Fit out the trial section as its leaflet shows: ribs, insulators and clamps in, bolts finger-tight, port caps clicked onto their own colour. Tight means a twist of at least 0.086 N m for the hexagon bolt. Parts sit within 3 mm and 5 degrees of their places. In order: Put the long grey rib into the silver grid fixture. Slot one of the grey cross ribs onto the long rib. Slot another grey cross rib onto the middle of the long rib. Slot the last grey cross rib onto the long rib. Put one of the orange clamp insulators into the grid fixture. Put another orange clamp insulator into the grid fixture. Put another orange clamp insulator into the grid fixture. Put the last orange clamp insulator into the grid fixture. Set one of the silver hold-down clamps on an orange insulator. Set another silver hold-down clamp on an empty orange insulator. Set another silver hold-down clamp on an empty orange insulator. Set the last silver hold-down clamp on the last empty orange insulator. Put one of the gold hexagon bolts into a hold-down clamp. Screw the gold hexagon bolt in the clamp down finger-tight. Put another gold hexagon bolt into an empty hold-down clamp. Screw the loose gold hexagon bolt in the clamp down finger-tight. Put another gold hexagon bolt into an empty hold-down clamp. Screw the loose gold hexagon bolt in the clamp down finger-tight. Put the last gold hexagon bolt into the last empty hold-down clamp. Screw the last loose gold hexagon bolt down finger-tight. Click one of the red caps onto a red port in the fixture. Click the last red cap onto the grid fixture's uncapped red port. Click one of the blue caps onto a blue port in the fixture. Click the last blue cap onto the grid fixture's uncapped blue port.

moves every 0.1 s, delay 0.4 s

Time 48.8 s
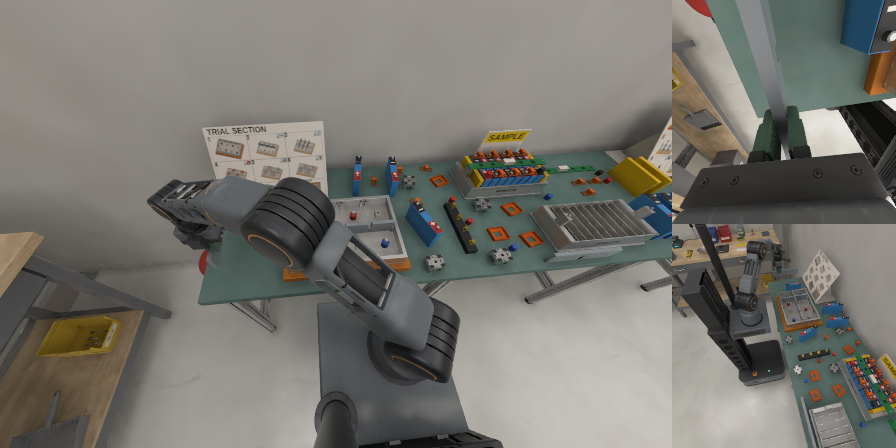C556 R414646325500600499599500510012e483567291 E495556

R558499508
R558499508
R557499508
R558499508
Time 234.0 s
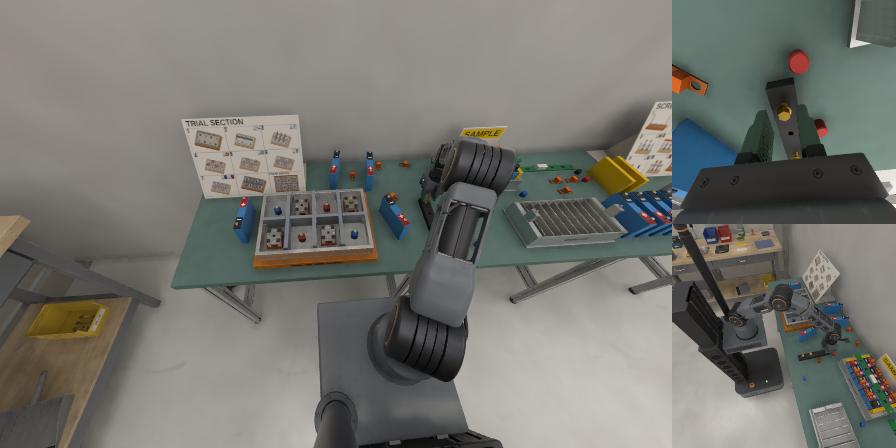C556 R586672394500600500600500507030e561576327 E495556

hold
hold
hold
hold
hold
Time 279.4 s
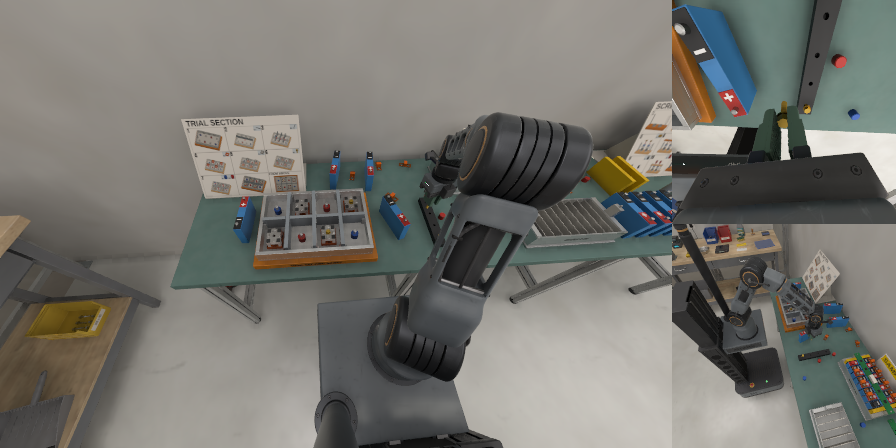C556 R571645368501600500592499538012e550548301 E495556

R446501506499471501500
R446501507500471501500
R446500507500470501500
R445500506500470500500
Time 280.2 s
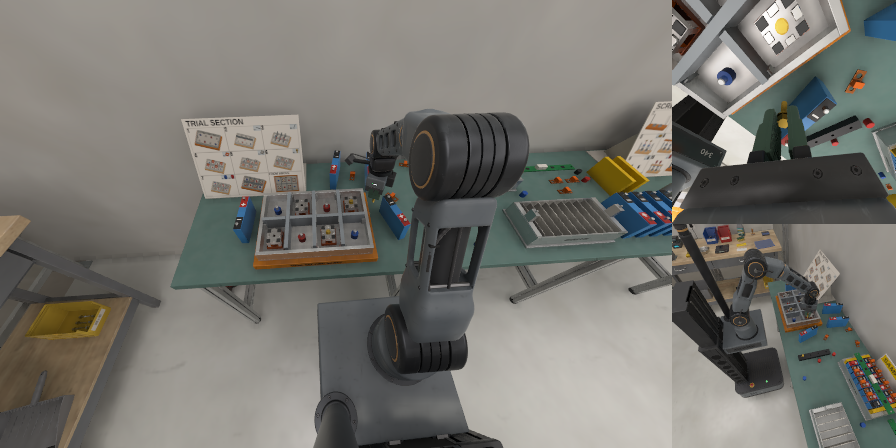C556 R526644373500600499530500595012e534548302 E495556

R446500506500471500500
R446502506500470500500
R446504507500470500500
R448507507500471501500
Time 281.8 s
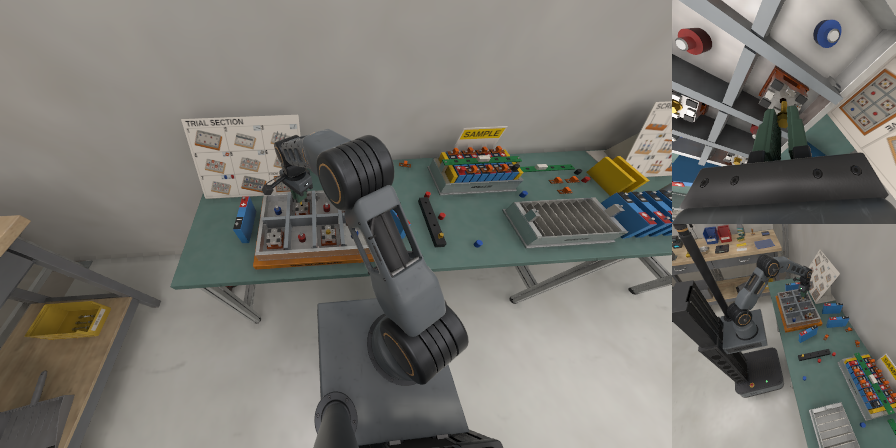C556 R465655379501600499425501566012e505567316 E495556

R501503500
R500505500499500500500
R500506500
R501506500
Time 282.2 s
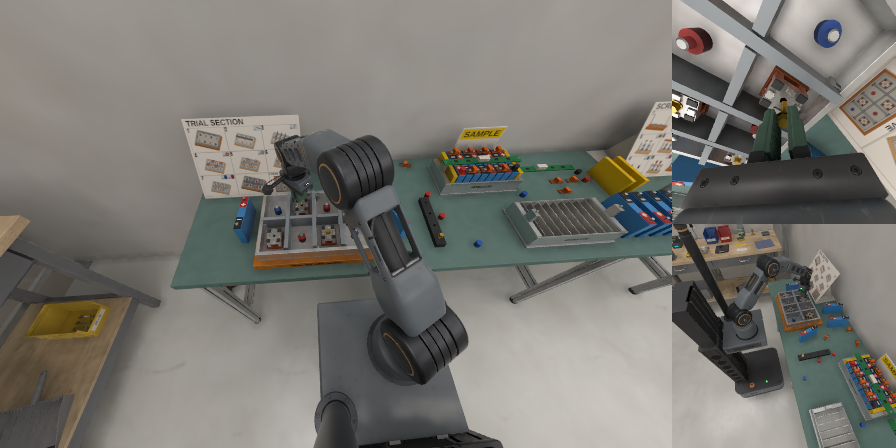C556 R465656379501600499425501566012e505566316 E495556

R501505500
R500505500
R500506500
R500506500
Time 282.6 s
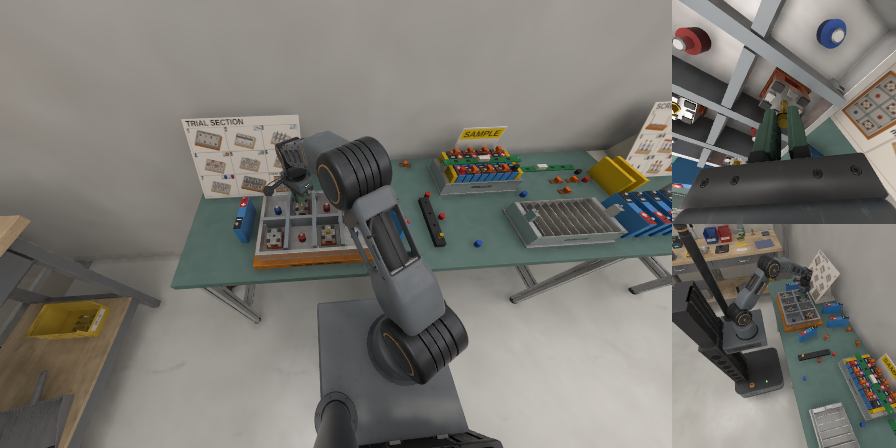C556 R465658379501600498425502566012e505568317 E495556

R500506500
R500506500
R500506500
R500506500
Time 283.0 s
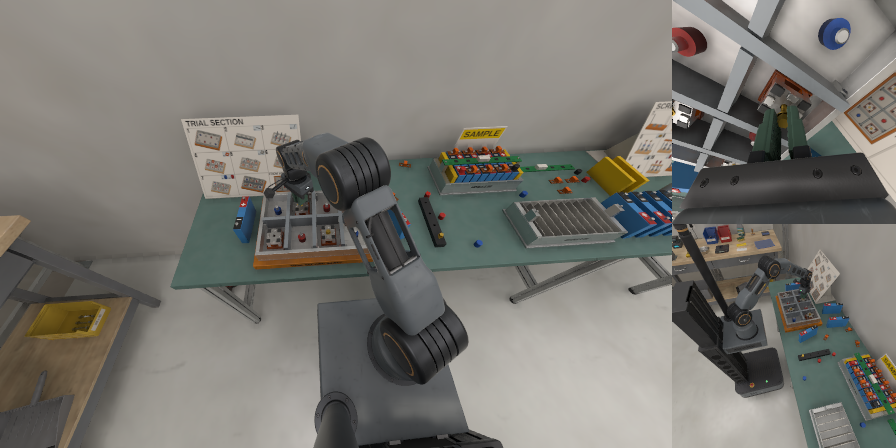C556 R465660379501600498425502566012e505569318 E495556

R500505500
R500504500
hold
hold
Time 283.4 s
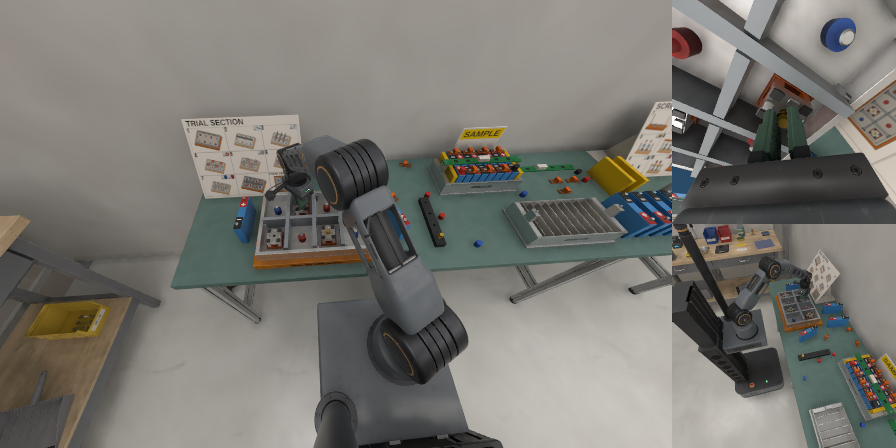C556 R465663379501600498425502566012e504570318 E495556

R500502500500516499500
R500502500500534499500
R500502500501547499500
R500502500501554499500
R500502501501557499500
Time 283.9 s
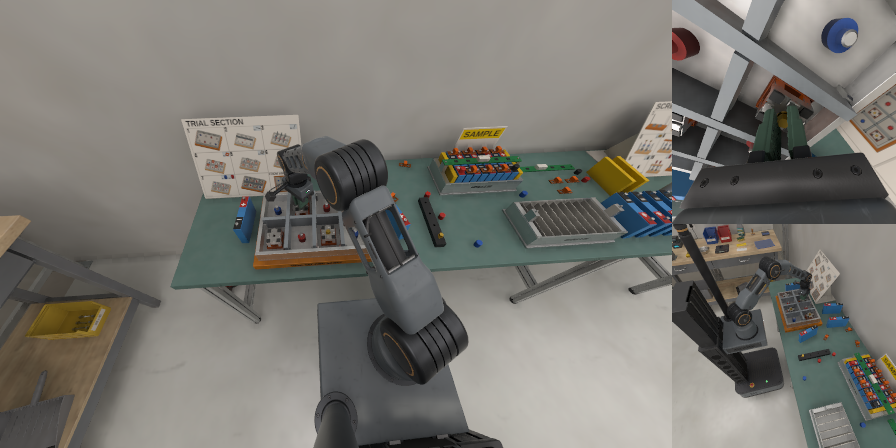C556 R465664379501600498425502566012e504570319 E495556

R500502501500558500500
R500502501501558500500
R500502501501558499500
R500502501501558499500
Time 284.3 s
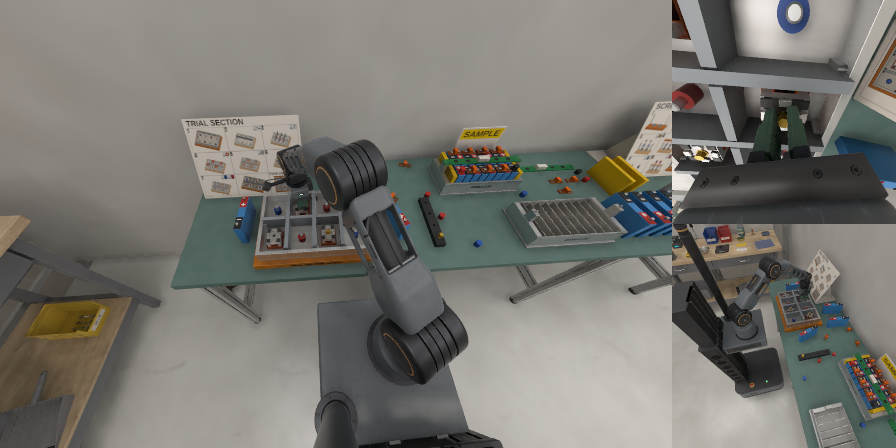C556 R465664379502600498476502597012e504570319 E495556

R500502502501559499500
R500502502501558499500
R500502502501558499500
R501502502501558499500
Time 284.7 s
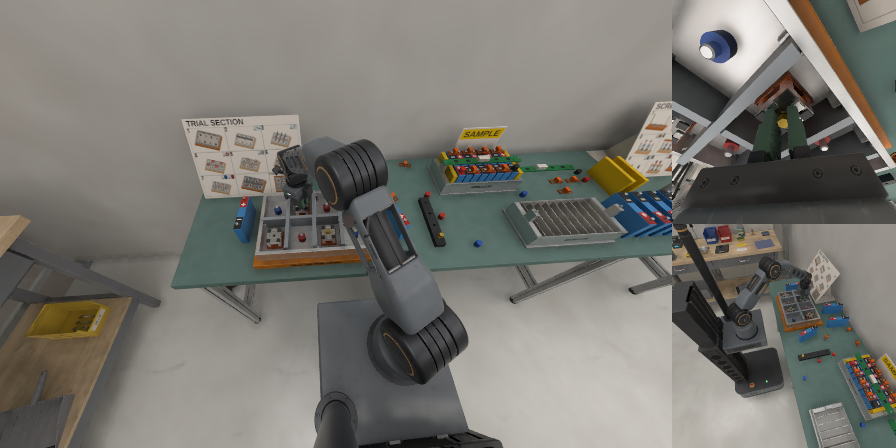C556 R465664379501600498555501583012e504570319 E495556

R501502502501558499500
R501502502501559499500
R501502502501559499500
R501502502501558499500
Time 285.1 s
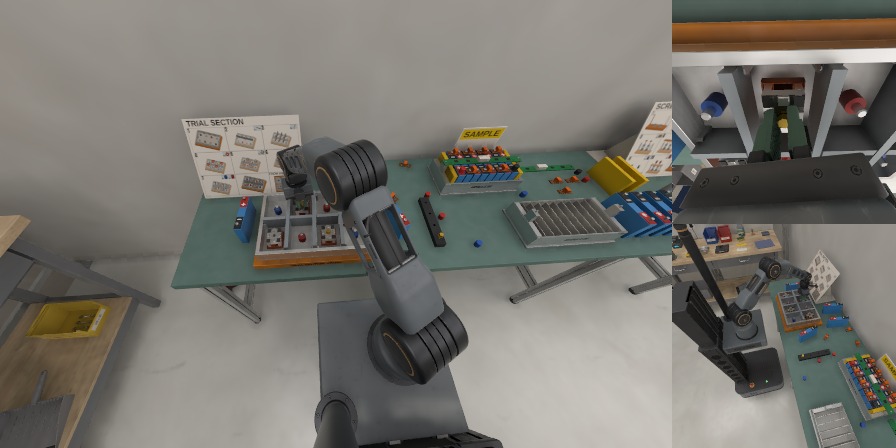C556 R465664379501600498599499515012e504570319 E495556

R502502502501558499500
R502502502501559499500
R502501502501558498500
R502501501501558498500
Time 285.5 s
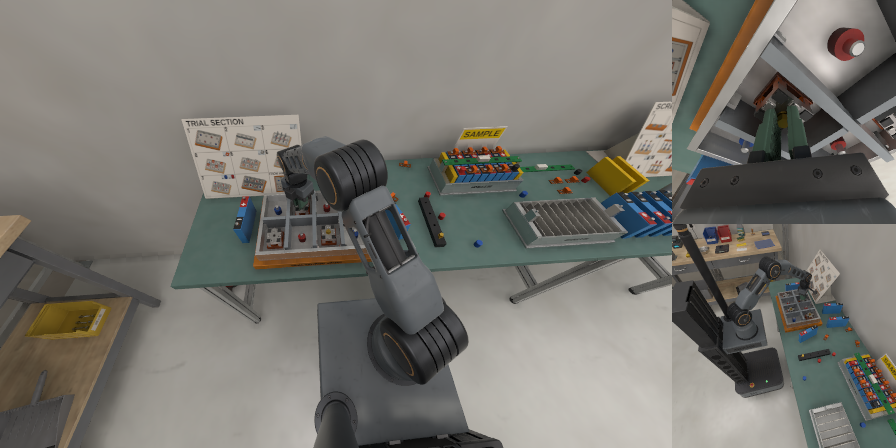C556 R465664379501600498577498436012e504570319 E495556

R502501501501557499500
R502501501501552499500
R502501501500542499500
R502501501500525499500
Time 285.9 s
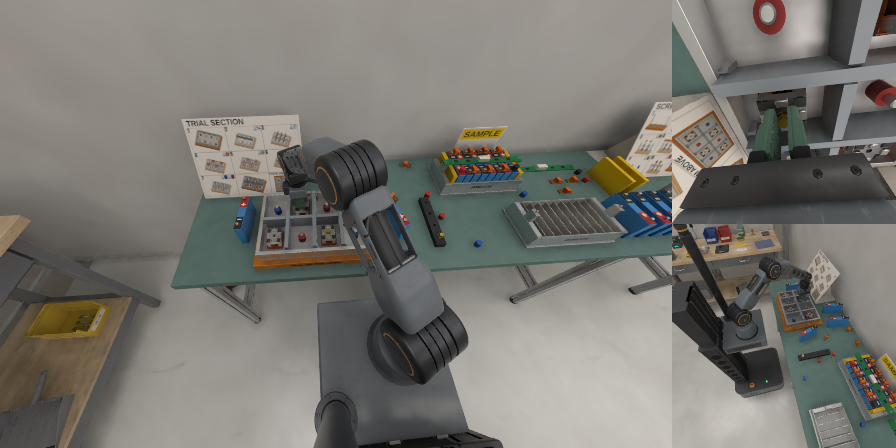C556 R465664379501600498505498400012e504570319 E495556

R502501500500510499500
hold
hold
R500500500500500500500
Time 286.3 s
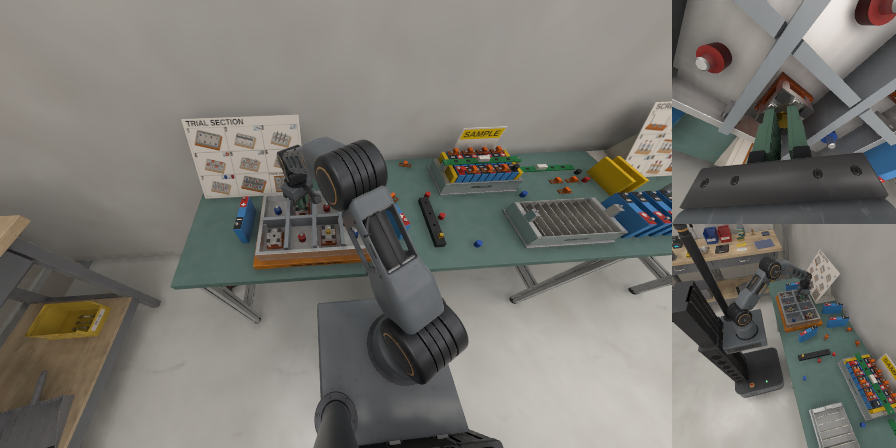C556 R465664379501600498437499422012e504570319 E495556

hold
hold
hold
R501500500500500500510
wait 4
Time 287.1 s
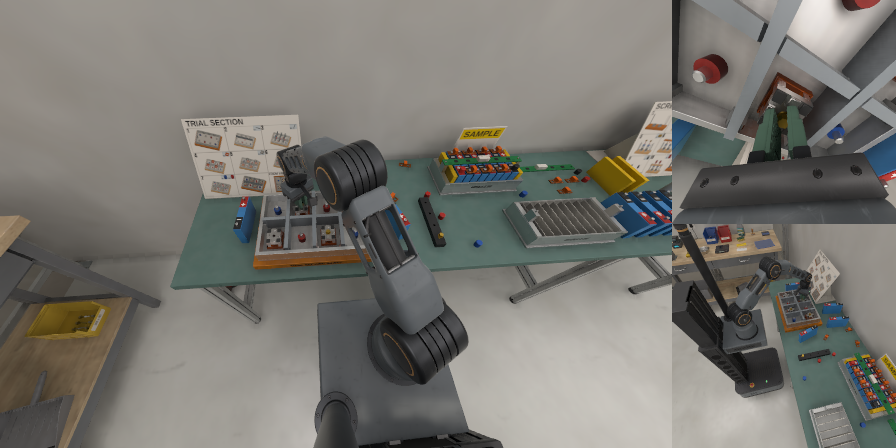C556 R465664379501600498430499428012e504570319 E495556

R500499500500494500500
R501498500500486500500
R501498500500477500500
R501499500500469500500
